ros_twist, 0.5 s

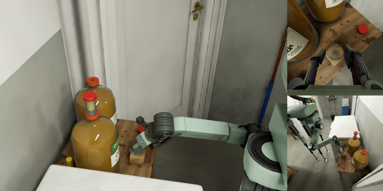R 616 -321 78, 43 -36 -83, -64 -77 0, 56. Base. Camera 457 538 945, 13 -81 -57, -99 -16 0

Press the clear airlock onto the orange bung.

twist: {linear: {x: 0.001, y: -0.002, z: -0.005}, angular: {x: 0.00, y: 0.00, z: 0.00}}
gripper: {position: 0.000}
cmd_vel: {linear: {x: 0.000, y: 0.000}, angular: {z: 0.000}}
